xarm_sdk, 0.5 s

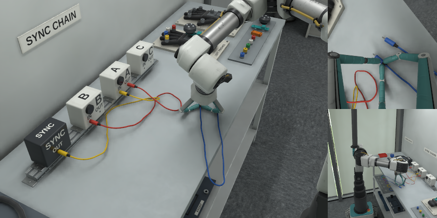R 475 -218 -12, 29 -47 -84, -44 71 -55, 9, tips 0 -12 167, 10 4 167, -9 4 167. Base. Camera 90 590 714, 42 -64 -64, -83 -55 0
arm.set_servo_cartesian([474.6, -218.1, -11.7, -146.9, 0.0, -148.5])
arm.set_gripper_position(43)
arm.move_thumb(0.0, -12.5, 167.3)
arm.move_index(9.6, 3.8, 167.2)
arm.move_middle(-9.0, 3.8, 166.7)
base.move(0.0, 0.0, 0.0)

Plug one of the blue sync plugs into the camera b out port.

arm.set_servo_cartesian([485.3, -202.2, 28.7, -145.9, 1.0, -144.2])
arm.set_gripper_position(0)
arm.move_thumb(0.0, -8.2, 164.3)
arm.move_index(3.1, 2.1, 163.3)
arm.move_middle(-3.1, 1.6, 163.8)
base.move(0.1, -0.1, 0.0)
